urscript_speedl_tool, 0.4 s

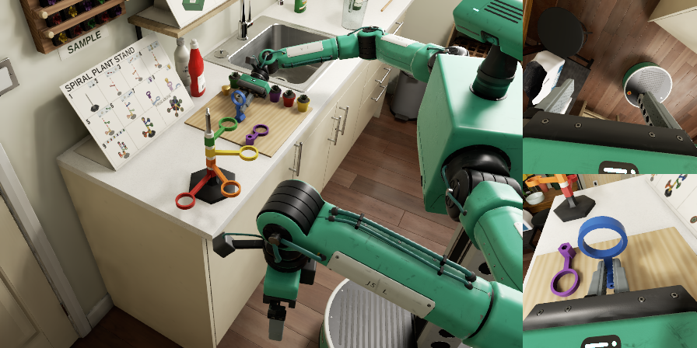R -51 917 1307, -47 47 -74, -84 0 54, 11. L 49 644 384, 0 100 0, 18 0 98, 110. Base. Camera 979, 2 69 73, 100 -3 0

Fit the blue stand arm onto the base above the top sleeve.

speedl(in_tool([0.031, 0.000, -0.012, -0.03, -0.13, 0.01]), a=5) # right
rq_move(254) # right
speedl(in_tool([0.000, 0.000, 0.000, 0.00, 0.00, 0.00]), a=5) # left
rq_move(0) # left
set_base([0.000, 0.000, 0.000])
